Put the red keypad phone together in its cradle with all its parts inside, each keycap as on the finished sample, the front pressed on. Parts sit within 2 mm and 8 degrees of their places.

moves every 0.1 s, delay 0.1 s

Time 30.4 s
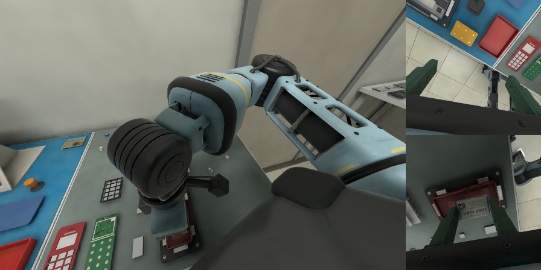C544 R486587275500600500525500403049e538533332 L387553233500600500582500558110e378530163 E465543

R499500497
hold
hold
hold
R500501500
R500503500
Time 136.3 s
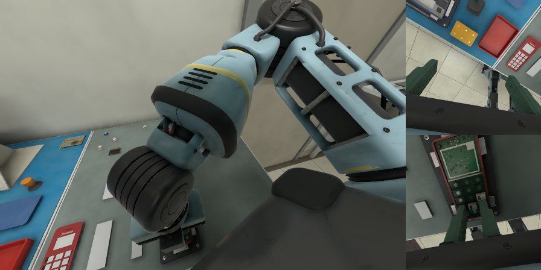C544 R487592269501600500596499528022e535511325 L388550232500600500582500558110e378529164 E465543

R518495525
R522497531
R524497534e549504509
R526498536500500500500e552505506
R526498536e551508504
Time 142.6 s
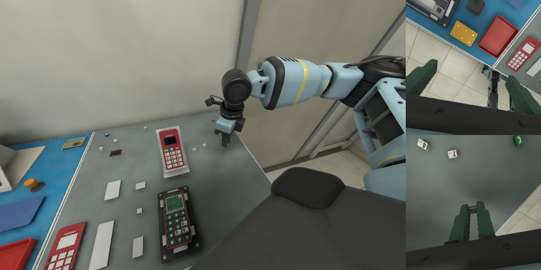C544 R521593336500600501546499589013e598532327 L387553233500600500582500557110e378530163 E465543

R489500481499482500500
R489500480500482500500
R490500479500482500500
R491499479500481500500e490495503
R491499481500482500500e489494503
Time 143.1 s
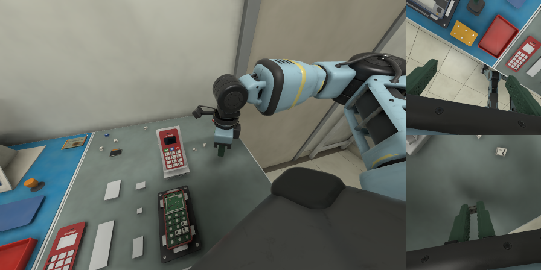C544 R516593325501600500514500599013e593531329 L387553233500600500582500558110e378530163 E465543

R491499482499482500500e489495503
R490498483499482500500
R491499484500482500500
R490499483500482501500
R491500482500482501500
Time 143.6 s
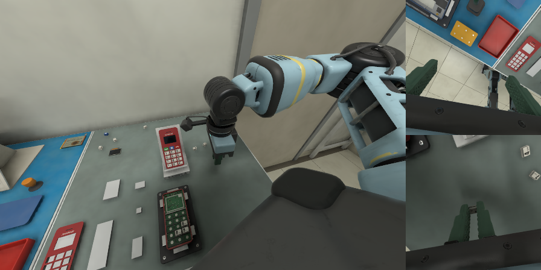C544 R511590315500600500479500598013e587527331 L388551232500600500582500558110e378530164 E465543

R491500482500482500500
R490500481500482500500
R490499481499482500500
R490500481499482500500e482495503
R491502481500482500500e480495502
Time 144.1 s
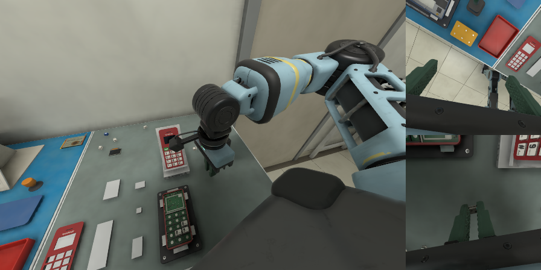C544 R506590305500600500448500585013e578526333 L388551232500600500582500558110e378530164 E465543

R490503481500481500500e480497503
R490502483500482500500e480499502
R490500483500482501500e481497501
R490500482500482500500
R489499482500482500500
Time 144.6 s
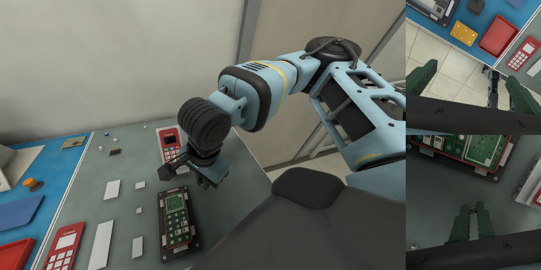C544 R500592295500600500422500562013e567525334 L387552233500600500582500558110e378530163 E465543

R490500482500482500500
R491500481500482500500
R491500481500482500500
R491500481499482500500
R491500481499482500500
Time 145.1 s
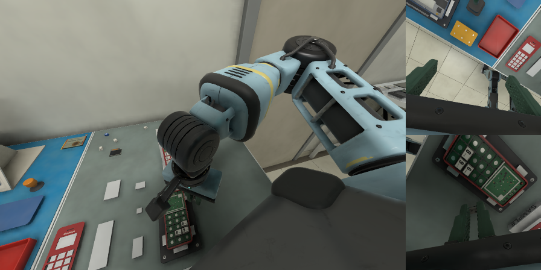C544 R495592285500600500406500533013e555525334 L387552233500600500582500558110e378530163 E465543

R491499480500481500500e477496496
R490499480500481501500e476495494
R490499481500482501500
R489499483500482500500
R490500483500483500500
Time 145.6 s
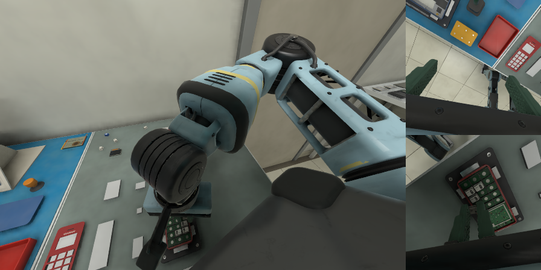C544 R490592275500600500400500499013e543524331 L387552233500600500582500558110e378530164 E465543

R490500482499484500500
R491502483499486500500
R492503485500490500500
R494504489500494501500
R495504492500497500500
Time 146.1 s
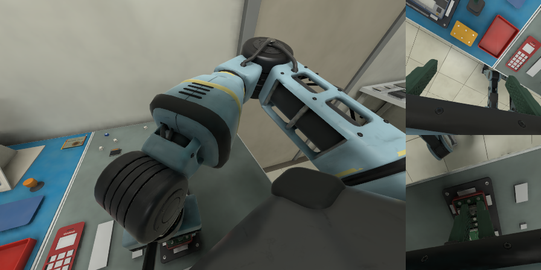C544 R485592266500600500403500474013e531525328 L387552233500600500582500558110e378530163 E465543

R497503495500498500500
R499502497
R500501499
R500501500
hold
hold
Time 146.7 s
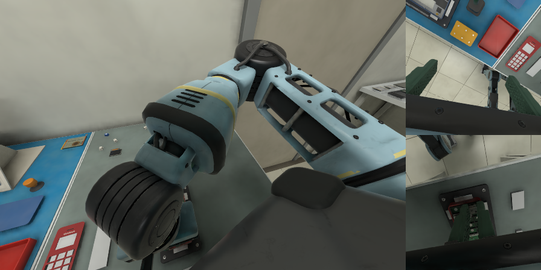C544 R484594264500600500404500472013e528526327 L387552233500600500582500558110e378530163 E465543

hold
R499501500
R498502500
R499503500
R500504500
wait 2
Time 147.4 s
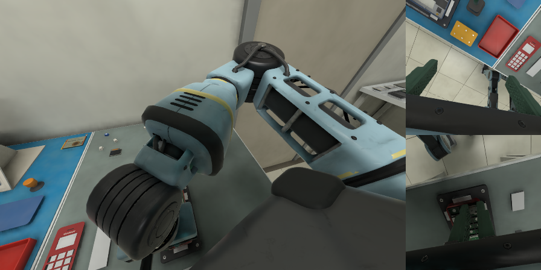C544 R484595264500600500404500472013e527527327 L387552233500600500582500558110e378530163 E465543

R500500500
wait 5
R500501500
hold
hold
hold
R500501500
hold
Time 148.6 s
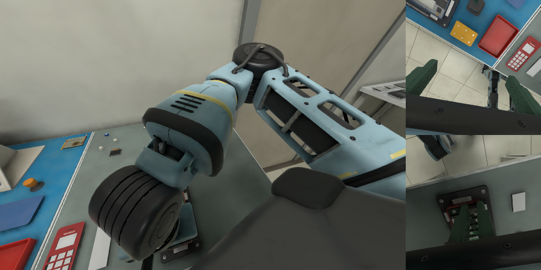C544 R484595264500600500404500472013e527527327 L387552233500600500582500558110e378530163 E465543

hold
hold
R500500500500500500514
R500500500500500500506
hold
hold
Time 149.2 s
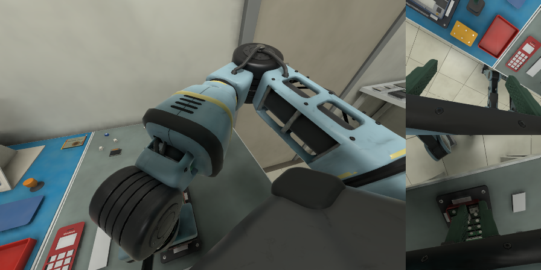C544 R484596264500600500404500472019e527527327 L387552233500600500582500558110e378530163 E465543

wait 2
R500498500
R500496501500501500500
R501495504500502500500
R504494508500504500500
R508494514500508500500
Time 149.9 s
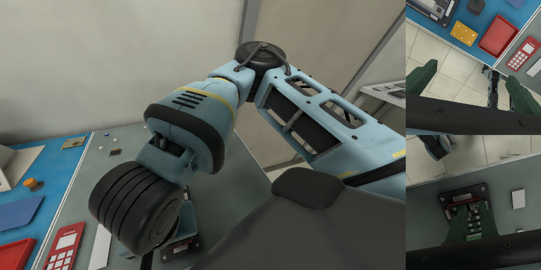C544 R484594265500600500404500474019e528526327 L387552233500600500582500558110e378530163 E465543

R511494520500512500500
R514494526500515500500
R516495528500516499500
R516497530500517499500
R515498532500518500504
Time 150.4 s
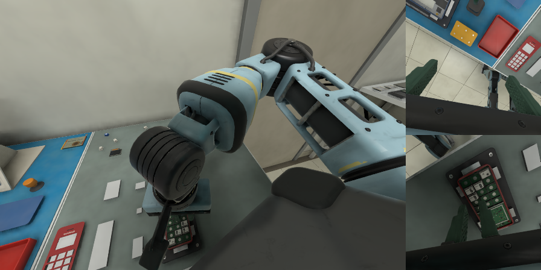C544 R491591278500600500400500498019e543525332 L387552233500600500582500558110e378530163 E465543

R516498534500518500500e540499504
R518497534501518500497
R517497532501518500500
R515498531500518500500
R512499531500518500500
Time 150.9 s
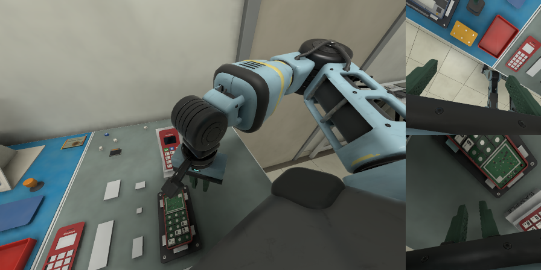C544 R500590296499600500405499532020e564526334 L387552233500600500582500558110e378530163 E465543

R510500530499518500500
R506500528499518500500
R503500527499518501500
R500501527498518501500e512502498
R497502526498518501500e509501498
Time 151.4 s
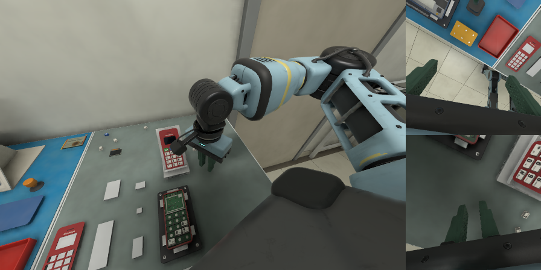C544 R503590311498600498421500562020e578529333 L387552233500600500582500558110e378530163 E465543

R496502525498517502500e506503499
R496501525499517502500e506503499
R496499526499518503500
R497503525498518502500
R496501524499516503500
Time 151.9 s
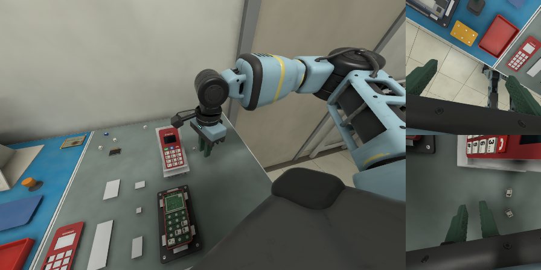C544 R502589325493600495446500584020e582530332 L388551232500600500582500558110e378530164 E465543

R495503523499515502500
R494504520500513502500
R493507516500510501500
R492510512500506501500
R491511509
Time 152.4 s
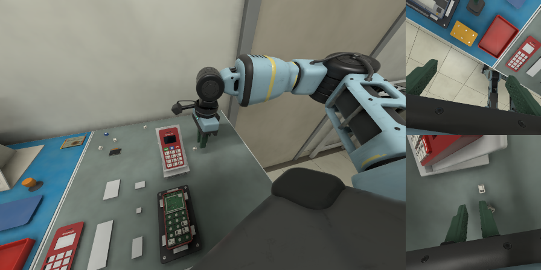C544 R499592336489599496468500595020e582532333 L388551232500600500582500558110e378530164 E465543

R493511506
R494510504
R496507503
R497504502500501500500
Re499497500
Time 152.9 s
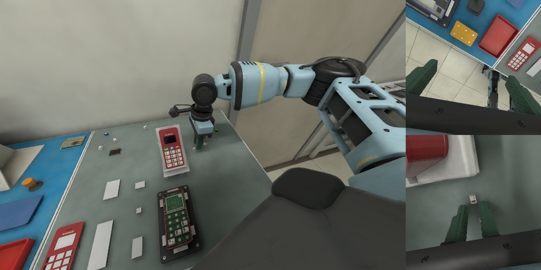C544 R495597338489599496468500595020e578534334 L388551232500600500582500558110e378530163 E465543

hold
hold
hold
hold
R498500499500499500500
R497501499
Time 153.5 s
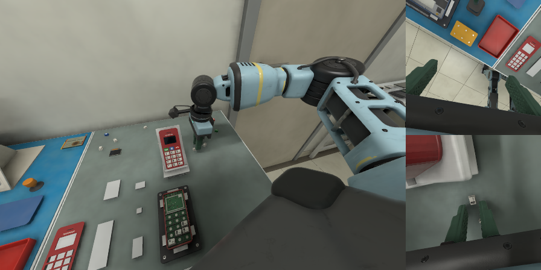C544 R495598338489599496469500595020e577534334 L387552233500600500582500558110e378530163 E465543

R497502499
R497502499
R497503499
R498503499
R498504500
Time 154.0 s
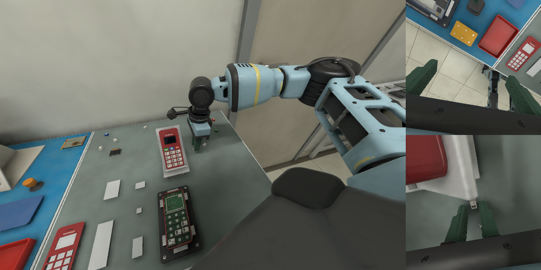C544 R493599338489599496468500595020e576535334 L387552233500600500582500558110e378530163 E465543

R499505500
R500504500
R500503500
hold
hold
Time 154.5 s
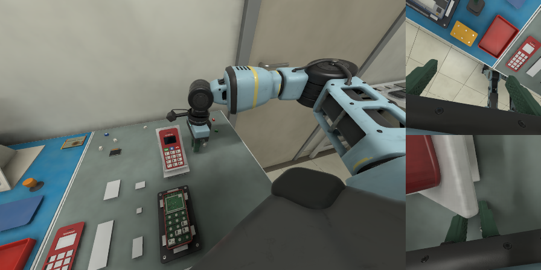C544 R493601338489599496468500595020e575536335 L387552233500600500582500558110e378530163 E465543

hold
R500500500500500500496
hold
R500500500500500500496
hold
R500500500500500500497
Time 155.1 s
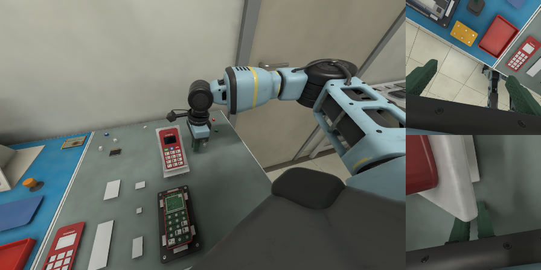C544 R493601338489599496468500595012e575536335 L387552233500600500582500558110e378530163 E465543

hold
R500500500500500500497
hold
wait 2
R501498500
R502496499500499500500
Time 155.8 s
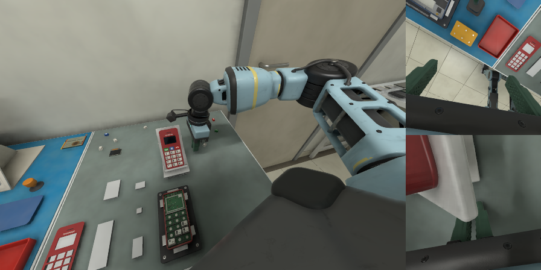C544 R493601338489599496468500595008e575536335 L387552233500600500582500558110e378530163 E465543

R504492498500497500500
R506489498500495500500
R509487496500491500500
R512487494500487500500
R512488491500484500500
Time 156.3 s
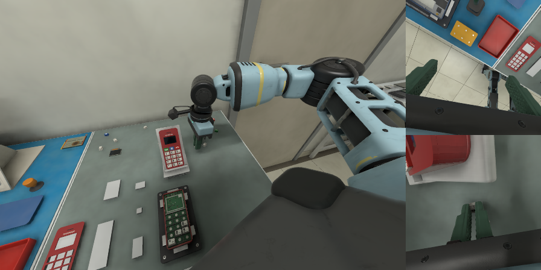C544 R496596337489599495461500592008e578534334 L387552233500600500582500558110e378530163 E465543

R511490489500483500500e510495497
R508494487500482500500e506496498
R506497487500482500500e503499499
R504499487499482500500e501500500 Le500501500
R504498487499482500500
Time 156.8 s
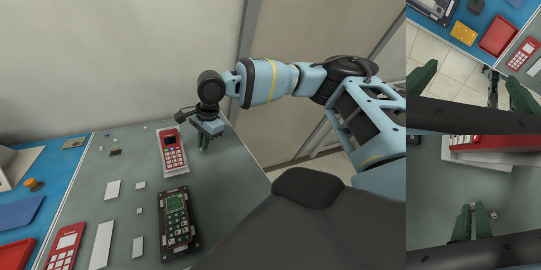C544 R500593331491599492434500575008e583534333 L387553233500600500582500558110e378530163 E465543

R505498487500482500500
R505498486500482500500
R505499486500482500500
R504499487500482500500
R504498487500482500500
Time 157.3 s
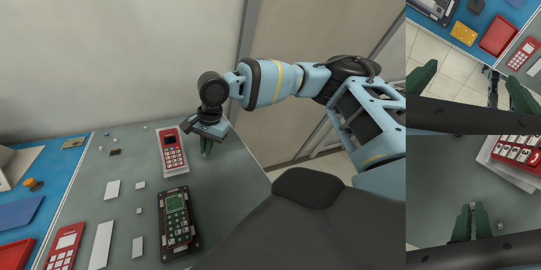C544 R503591323494599489412500548008e583533333 L387552233500600500582500558110e378530163 E465543

R504498486500482500500e499496500 Le500501500
R504498487500482500500
R504498487500482500500
R504499487500482500500
R504499486500482499500
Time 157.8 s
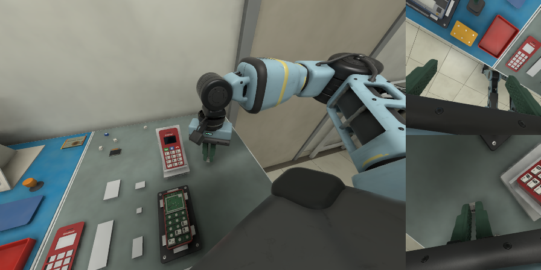C544 R505590316497599488401499516008e583532333 L387552233500600500582500558110e378530163 E465543

R503499487499482500500
R502499488499482500500
R501499488500482500500e494497501
R499500486500482500500e491496502
R497500486500482500500e488497502 Le500500500
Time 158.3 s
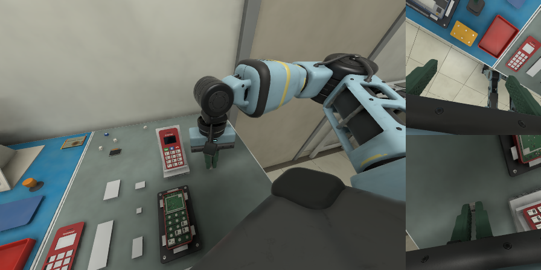C544 R507589309502599488402500482008e581532333 L387552232500600500582500558110e378530163 E465543

R494500486500482500500
R493501486500482500500
R490499488500482500500
R490501488500482500500
R490500488500482500500
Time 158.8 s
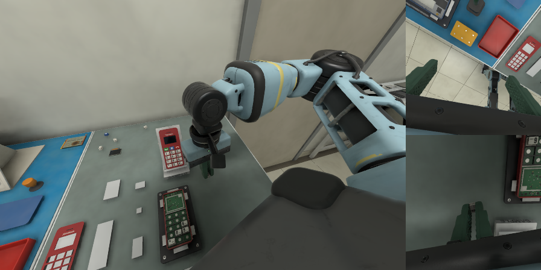C544 R504589302506599489413500450008e572531334 L387551233500600500582500558110e378530163 E465543

R490500487500482500500
R491501486500482500500e480497501
R491502487500482500500e481496500 Le500500500
R491502487499482500500
R491501486499482500500
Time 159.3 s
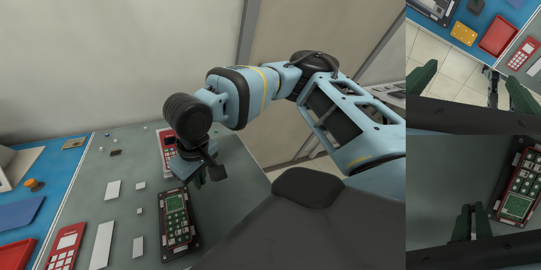C544 R498590295509599492435500424008e561531335 L387552233500600500582500557110e378530163 E465543

R490499486500482501500
R490500486500482501500
R490500487500482500500
R491500487500482500500
R491500486500482500500e479497496
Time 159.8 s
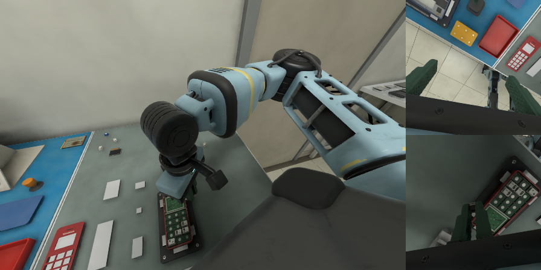C544 R493590288511599495464499407008e550531334 L387552233500600500582500558110e378530163 E465543

R491500487500482500500e480496495
R491500487500482500500
R492501487500482500500
R490500486500482500500
R490501486500482500500
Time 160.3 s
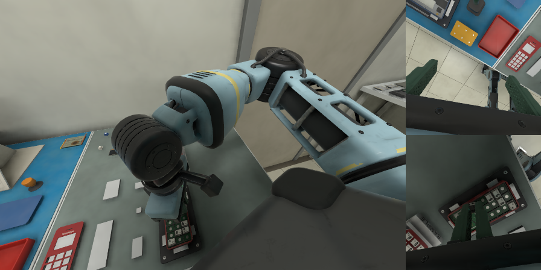C544 R489589280512599499498500400008e539529332 L388551232500600500582500558110e378529163 E465543

R491501488500484501500
R492502489500487500500
R493504489500490500500
R493505491499493500500e488499495
R494505493e491499495
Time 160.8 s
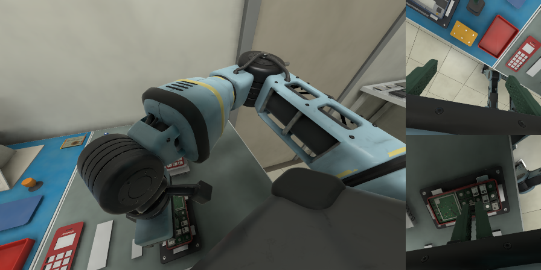C544 R484590273512599503525500403008e529531328 L388551232500600500582500558110e378529163 E465543

R496504495500499500500e493501497
R498503496
hold
hold
hold
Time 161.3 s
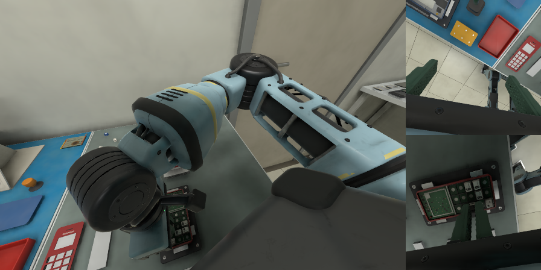C544 R482593271512599503528499404008e526531327 L387551232500600500582500558110e378530163 E465543

R499501500
R498503500
R499505500
R500505501
hold
hold
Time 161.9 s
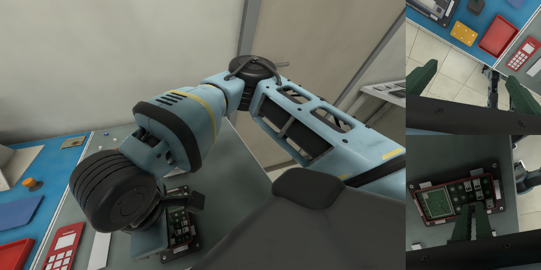C544 R482594271512599503528499404008e526532327 L387551232500600500582500558110e378530163 E465543

hold
hold
hold
hold
R500501499
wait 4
R500501500
hold
hold
